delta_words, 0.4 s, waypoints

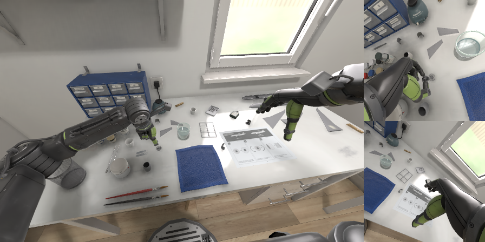R 276 252 269, 0 100 0, -15 0 99, 96, tips 15 -12 123, 21 106 124, 4 106 125, -13 107 122, -28 104 102. L -121 448 341, 23 93 -28, 39 -35 -85, 8, tips 18 -30 107, 18 -62 108, 7 -44 67, -10 -41 60, -21 -41 54. Base. Camera 500, 0 68 74, 100 0 0

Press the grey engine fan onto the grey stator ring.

R right 0 tipaway 0 L right 3 down 15 away 2 tipaway 0 close 8t500498498i500505498m500500500r500500500l500500500 B500500500
